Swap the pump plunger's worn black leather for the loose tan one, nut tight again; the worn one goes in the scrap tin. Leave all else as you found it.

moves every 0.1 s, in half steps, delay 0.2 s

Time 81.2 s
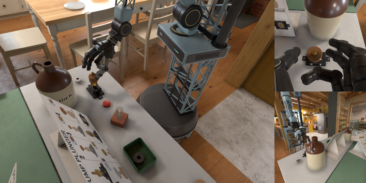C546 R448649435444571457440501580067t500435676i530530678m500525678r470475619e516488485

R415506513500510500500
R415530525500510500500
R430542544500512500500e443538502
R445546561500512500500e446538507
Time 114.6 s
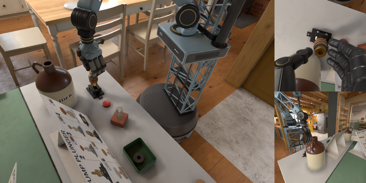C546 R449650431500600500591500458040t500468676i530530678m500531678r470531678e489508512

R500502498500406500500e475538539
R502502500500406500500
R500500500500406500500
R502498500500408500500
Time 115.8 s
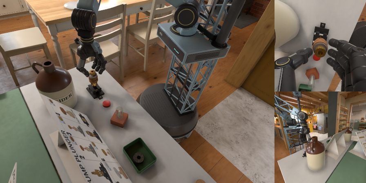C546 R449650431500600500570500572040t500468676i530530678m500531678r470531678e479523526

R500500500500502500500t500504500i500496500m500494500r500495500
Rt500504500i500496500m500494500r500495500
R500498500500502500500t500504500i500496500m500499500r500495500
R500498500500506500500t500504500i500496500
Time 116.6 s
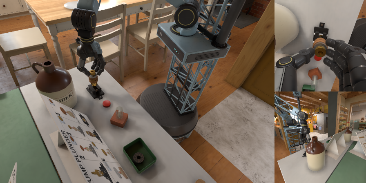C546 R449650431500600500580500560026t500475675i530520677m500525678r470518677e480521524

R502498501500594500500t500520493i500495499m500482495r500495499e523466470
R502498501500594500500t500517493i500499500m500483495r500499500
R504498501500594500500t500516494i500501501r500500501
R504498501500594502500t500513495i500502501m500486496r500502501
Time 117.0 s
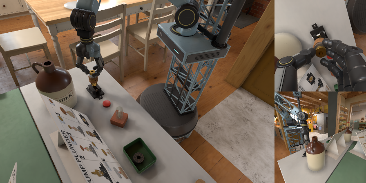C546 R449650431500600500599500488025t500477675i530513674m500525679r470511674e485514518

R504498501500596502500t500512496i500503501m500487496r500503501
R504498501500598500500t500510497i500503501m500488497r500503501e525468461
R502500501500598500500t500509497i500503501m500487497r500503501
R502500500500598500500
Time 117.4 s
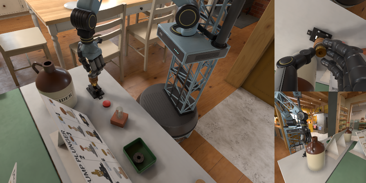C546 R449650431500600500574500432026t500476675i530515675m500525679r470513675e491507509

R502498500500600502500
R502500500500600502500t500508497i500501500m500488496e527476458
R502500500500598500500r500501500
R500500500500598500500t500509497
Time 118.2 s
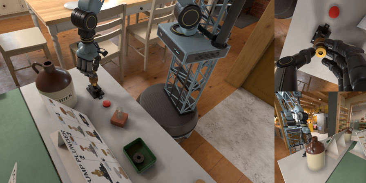C546 R449650431500600500432500426026t500476675i530517676m500525679r470515676e502497491

R500500500500602502500i500499500
R500500500500602500500e520492464
R498500500500602500500t500510497m500487497r500501500
R499500502500602500500t500509497i500501500m500489497
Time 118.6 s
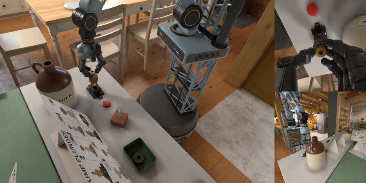C546 R449650431500600500400500494026t500476675i530516676m500525679r470514676e507495482

R500500500502602500500m500488497
R500500500502602500500t500508498i500502501r500501501
R499500502500602500500r500501501
R499500502500602500500m500489497
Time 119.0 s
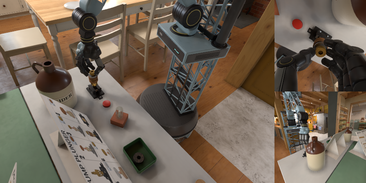C546 R449650431500600500418500557026t500475676i530517676m500525679r470515676e512493473

R500500502500602500500t500508497m500491497r500501500e519500467
R500500500502602500500t500507498i500501500m500492498
R500500500502602500500r500502500
R500500500500602502500t500506498i500501500
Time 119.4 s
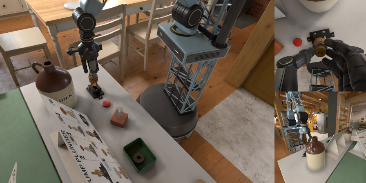C546 R449650431500600500479500598027t500474676i530518677m500524679r470516677e516493466

R500500502500602502500t500507498m500491497r500501500
R500500502500598500500t500508497m500490497r500499500
R500500500502566500500t500509497i500499500
R500500500502528500500t500510497m500490497
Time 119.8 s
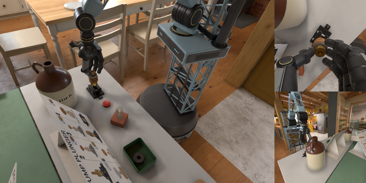C546 R449650431500600500557500582026t500474676i530519677m500524679r470517677e521494457

hold
R500500502
Rt500508498m500491498
Rt500503499m500496499
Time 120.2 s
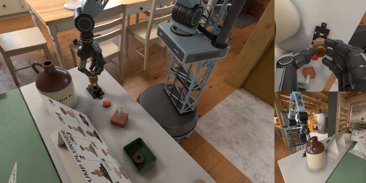C546 R449650431500600500562500578027t500474676i530518677m500524679r470516677e522494455

R500500502500498500500t500499500m500501500
R500500502500496500500i500501500r500501500
R500500500500492500500i500502500m500501500r500502500
R500500500500460500500t500499500m500501500e489496523
R500500500500422500500t500498500i500503500m500502500r500503500
R499500502498402500500t500494499i500508500m500505499r500508500
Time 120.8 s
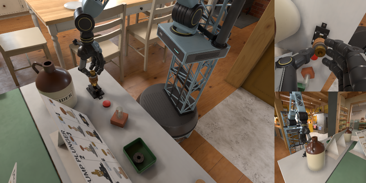C546 R449650431500600501551499586030t500473676i530520677m500526679r470518677e521494457

R502500500500398500500t500492500i500509501m500505499r500511501
R502500500500398500500t500495500i500508501
R500500500500398498500t500499500m500501500r500506501
R500500502500398498500
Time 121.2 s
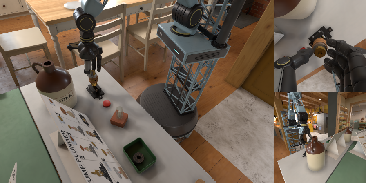C546 R449650431500600501480499598041t500466676i530528678m500531678r470528678e517493465

R500500502500398500500e476500545
R500500502498398500500
R500500502500398498500
R500500502500398498500
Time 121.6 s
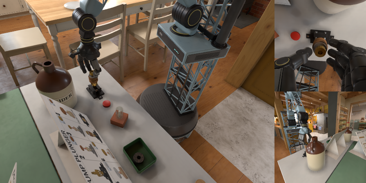C546 R449650431499600501423499564041t500466676i530530678m500531678r470530678e512493474

R500500500500398498500
R500500502500398500500
R500500500500398500500
R500498500500398498500e473512548
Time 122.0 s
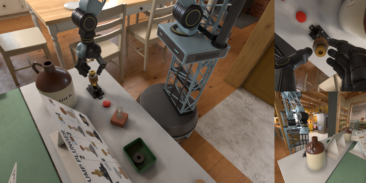C546 R449650431500600501400500493041t500467676i530530678m500531678r470530678e507495482

R498500500500398498500
R499500502500398498500
R500500500500398500500
R500500500500400500500
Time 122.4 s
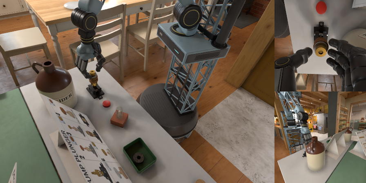C546 R449650431500600501440501420041t500467676i530530678m500531678r470530678e502497491

R500500500500402498500e471522548
R500500500500402498500
R500500500500402498500
R500500498500402500500
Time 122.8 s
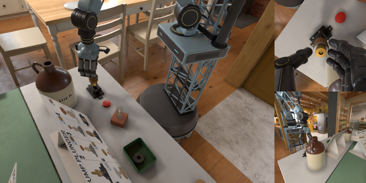C546 R449650431500600500510500401041t500467676i530530678m500531678r470530678e496501500

R500500498500402500500
R500500500500402500500e470530546
R500502500500402498500
R500502500500404498500
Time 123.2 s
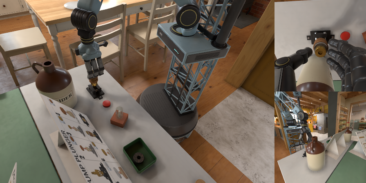C546 R449650431500600501574501433041t500467676i530530678m500531678r470530678e491507509

R500500500500406500500
R500500500498406500500
R500500500500406500500e475538539
R500500498500408500500
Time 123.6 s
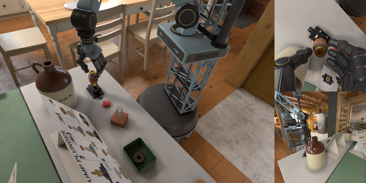C546 R449650431500600500600500498041t500467676i530530678m500531678r470530678e485514518

R501500498500408500500
R500500500500410500500
R500502500500434500500
R500502500500470500500e490518511
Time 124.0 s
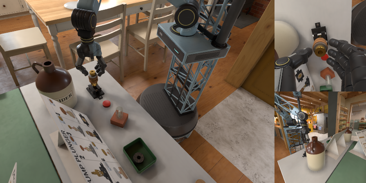C546 R449650431500600500579500562041t500467676i530530678m500531678r470530678e480522525

hold
hold
Rm500499500
Rt500504500i500497500m500495500r500496500
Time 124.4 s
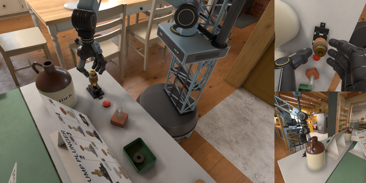C546 R449650431500600500570500572041t500467676i530530678m500531678r470530678e479524526

Rt500507500i500495500m500494500r500495500
Rt500505500m500494500r500495500
R500498500500502500500t500505500i500495500m500494500r500495500
Rt500505500i500495500m500499499r500495500
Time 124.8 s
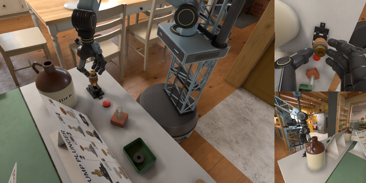C546 R449650431500600500570500572031t500472676i530526678m500526678r470526678e479524526

R500500500500502500500t500504499i500499500m500496499r500498500
R500500500500506500500t500514495i500495498m500490497r500494498
R500500500500514500500t500523490i500490496m500485495r500490496
R500500500500542500500t500523490m500485495
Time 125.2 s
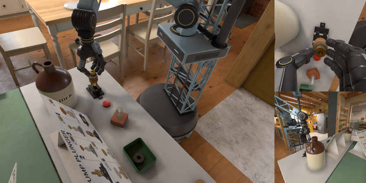C546 R449650431500600500572500570028t500474676i530522677m500525678r470521678e479523526

R502498501500574500500t500522491i500493498m500483495r500493498
R503498503500590500500t500519493i500497500r500497500e522464474
R503498503500594500500t500518493i500500501r500500501
R503498503500594500500t500516495m500484496r500502501
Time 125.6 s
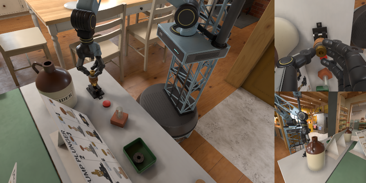C546 R449650431500600500595500531026t500477675i530512674m500526679r470512674e482518521

R505498503500596500500t500514495i500502500m500486496
R505498503500596502500t500512496i500503501m500487497r500503501e526464465
R505500503500596502500t500511496i500504501m500489497r500503501
R502500501500598500500t500510497m500488497r500503501
